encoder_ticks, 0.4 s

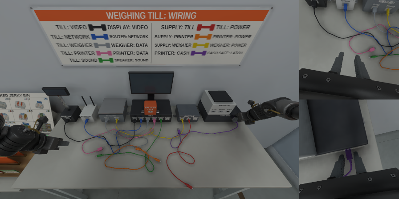R joints 83 55 -123 58 -30 11 -75, 624 -600 46, 41 0 -91, 0 -100 0, 25. L joints 107 80 -125 133 -54 -26 -56, 408 424 150, 41 -7 -91, -17 -99 0, 30. Torso joints 784. Base. Head 0 42. Camera 133 0 687, 74 0 -67, 0 -100 0
2997,2669,650,2708,1704,2168,1199,25,3264,2963,622,3567,1436,1751,1413,30,784,0,0,2048,2048,2529

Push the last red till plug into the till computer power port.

3044,2729,659,2829,1660,2088,1240,25,3264,2964,622,3567,1436,1751,1413,30,784,0,0,2048,2048,2529
